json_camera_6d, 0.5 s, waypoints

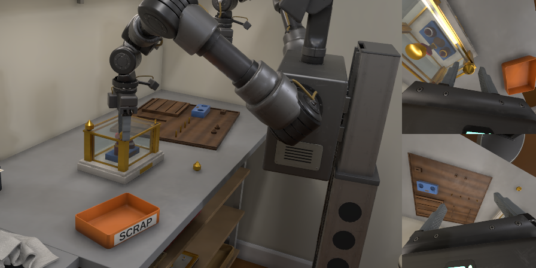R 64 -254 1669, -8 93 35, 23 36 -91, 110. L -214 -4 1323, -8 93 35, 33 36 -87, 46. Base. Camera 1423, 8 -93 -35
{"right": {"position": [0.064, -0.254, 1.669], "rotation": [0.970, -0.003, 0.242, 0.227, 0.355, -0.907], "gripper": 0.110}, "left": {"position": [-0.214, -0.004, 1.323], "rotation": [0.941, -0.045, 0.335, 0.328, 0.361, -0.873], "gripper": 0.046}, "base": [0.000, 0.000, 0.000]}

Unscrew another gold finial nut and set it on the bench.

{"right": {"position": [0.064, -0.254, 1.669], "rotation": [0.970, -0.002, 0.242, 0.227, 0.355, -0.907], "gripper": 0.110}, "left": {"position": [-0.214, 0.002, 1.326], "rotation": [0.941, -0.044, 0.335, 0.328, 0.360, -0.873], "gripper": 0.016}, "base": [0.000, 0.000, 0.001]}
